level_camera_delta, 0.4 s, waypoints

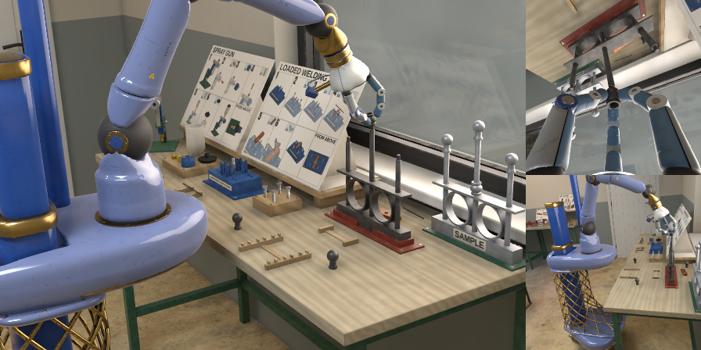R 219 427 1709, 42 89 18, 38 -35 86, 20, tips 0 -18 146, 15 8 146, -16 9 146. Base. Camera 710, -2 31 95, 100 5 0

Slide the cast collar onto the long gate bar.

R498509499500500500485t500509496i490494495m511494494
